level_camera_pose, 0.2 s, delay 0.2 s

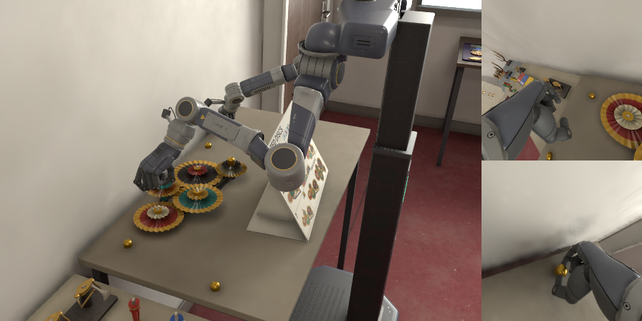R -70 932 1868, 0 100 0, -28 0 96, 11, tips 18 28 107, 18 64 108, 7 44 65, -10 41 58, -22 41 53. L -228 732 1101, 1 100 0, 83 0 56, 19, tips 16 -23 107, 17 -71 108, 6 -43 74, -10 -40 66, -21 -39 59. Base. Camera 1735, 0 50 86, 100 0 0
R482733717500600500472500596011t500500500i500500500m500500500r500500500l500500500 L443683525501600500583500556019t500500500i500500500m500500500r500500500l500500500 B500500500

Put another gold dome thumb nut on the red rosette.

R486723708500600500457500590000t500506497i501490496m500501497r500501499l500501498 Li500499500m500499499l501500499
